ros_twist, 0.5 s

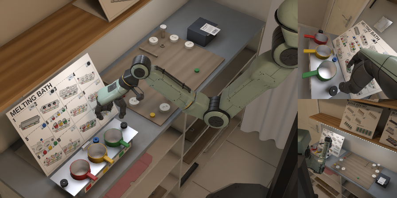R 678 -53 126, 0 1 -100, 99 14 0, 39, tips 20 16 149, 19 95 150, 8 53 89, -13 48 80. Base. Camera 479 1080 1422, 3 -69 -72, -100 -4 0

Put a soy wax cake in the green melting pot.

twist: {linear: {x: -0.090, y: -0.207, z: -0.003}, angular: {x: -0.01, y: 0.00, z: -0.15}}
gripper: {position: 0.036}
thumb: {thumb_x: 0.000, thumb_y: -0.003, thumb_z: 0.001}
index: {index_x: -0.001, index_y: 0.007, index_z: 0.001}
middle: {middle_x: 0.000, middle_y: 0.000, middle_z: 0.001}
ring: {ring_x: 0.000, ring_y: -0.001, ring_z: -0.002}
cmd_vel: {linear: {x: 0.000, y: 0.000}, angular: {z: 0.000}}
